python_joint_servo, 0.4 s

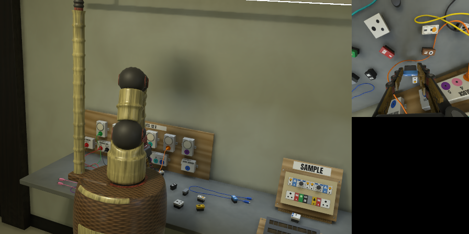R joints -21 23 67 59 -46 20 93, 647 171 87, 34 -13 -93, 47 88 5, 43. Torso joints 433. Base. Camera -1087 -596 968, 91 32 -27, 35 -93 8
arm.servo_j([-0.374, 0.406, 1.178, 1.030, -0.810, 0.344, 1.621])
arm.gripper.move(0.043)
torso.move(0.433)
base.move(0.000, 0.000, 0.000)

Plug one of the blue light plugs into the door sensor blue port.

arm.servo_j([-0.413, 0.239, 1.633, 0.704, -1.423, 0.378, 2.020])
arm.gripper.move(0.039)
torso.move(0.432)
